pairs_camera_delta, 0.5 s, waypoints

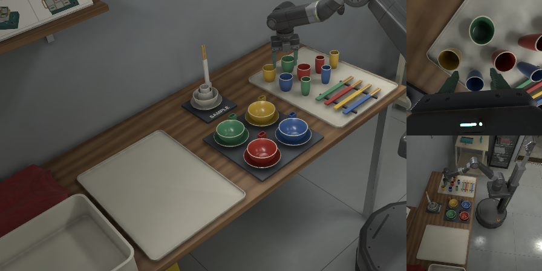R 341 -303 1979, 11 77 63, 99 -8 -7, 74. Base. Camera 1155, -11 -77 -63

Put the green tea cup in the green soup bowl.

position x=+26 y=-58 z=+66 rotation rx=+0.2 ry=+0.0 rz=+0.0 | base forward=+0 left=+0 turn_left=+0.0
